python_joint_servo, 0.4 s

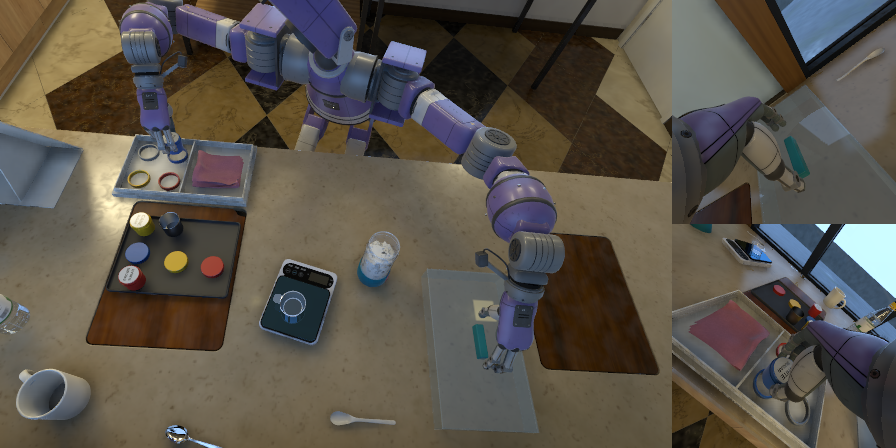R joints 130 101 -74 129 100 -69 5, 402 -333 925, -2 1 -100, 91 42 -1, 40, tips 15 19 124, 24 74 125, 6 74 125, -10 43 56. L joints 139 56 -88 46 83 -67 5, 663 526 950, 0 0 -100, -97 -26 0, 88, tips 15 5 124, 24 -98 126, 7 -98 125, -10 -40 66. Torso joints 263. Base. Camera 944 216 1697, -50 -7 -86, -29 95 9
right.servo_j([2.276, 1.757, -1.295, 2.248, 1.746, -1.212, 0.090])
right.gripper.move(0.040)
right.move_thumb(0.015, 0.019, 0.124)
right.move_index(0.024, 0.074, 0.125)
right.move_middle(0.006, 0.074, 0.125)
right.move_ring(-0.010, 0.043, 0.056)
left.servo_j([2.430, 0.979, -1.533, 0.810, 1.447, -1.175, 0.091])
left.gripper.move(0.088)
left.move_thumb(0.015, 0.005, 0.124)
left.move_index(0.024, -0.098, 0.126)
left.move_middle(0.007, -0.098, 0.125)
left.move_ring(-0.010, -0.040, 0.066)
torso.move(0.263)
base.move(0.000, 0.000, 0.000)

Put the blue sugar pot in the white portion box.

right.servo_j([2.208, 1.792, -1.361, 2.276, 1.690, -1.099, 0.070])
right.gripper.move(0.026)
right.move_thumb(0.016, 0.036, 0.120)
right.move_index(0.023, 0.064, 0.124)
right.move_middle(0.005, 0.066, 0.122)
right.move_ring(-0.010, 0.042, 0.056)
left.move_index(0.023, -0.098, 0.125)
